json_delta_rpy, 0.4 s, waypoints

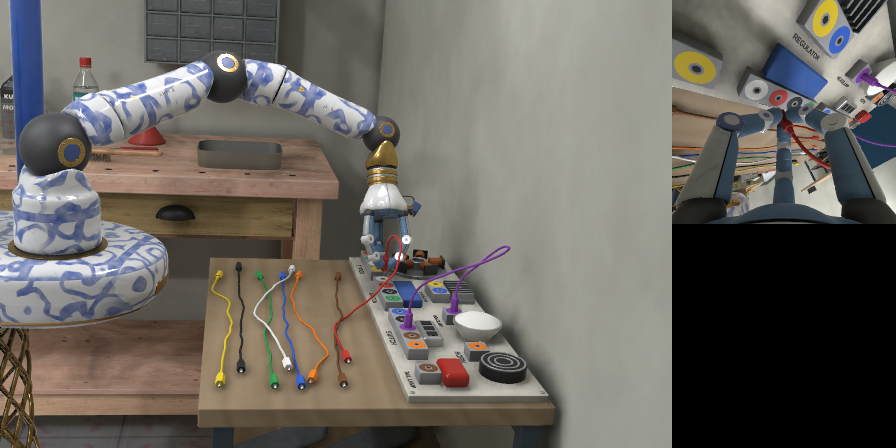R 601 223 74, 13 -43 -89, 29 -84 45, 7, tips 0 -11 144, 10 5 144, -10 6 145. Base. Camera 665 -1264 562, -10 96 -27, 99 13 6

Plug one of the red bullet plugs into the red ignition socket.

{"arm": {"position": {"x": 6.0, "y": -3.0, "z": -7.0}, "rotation": {"roll": -1.5, "pitch": -0.5, "yaw": 0.5}, "thumb": {"thumb_x": 0.0, "thumb_y": 13.0, "thumb_z": -7.2}, "index": {"index_x": -25.9, "index_y": -9.2, "index_z": -18.0}, "middle": {"middle_x": 25.9, "middle_y": -11.2, "middle_z": -19.0}}}
